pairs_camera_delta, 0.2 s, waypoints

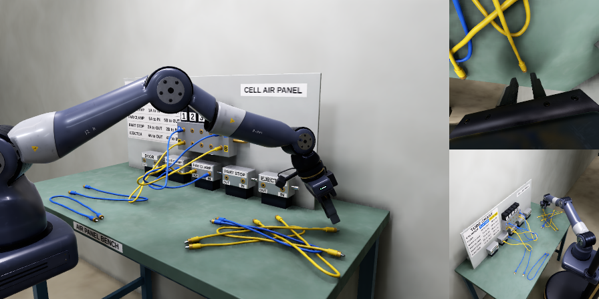R 281 173 859, 45 87 19, -3 -20 98, 28. Base. Camera 390, -1 -98 -20

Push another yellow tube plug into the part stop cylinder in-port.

position x=-1 y=+0 z=+1 rotation rx=+0.1 ry=-0.6 rz=-0.1 | base forward=+0 left=+0 turn_left=+0.0
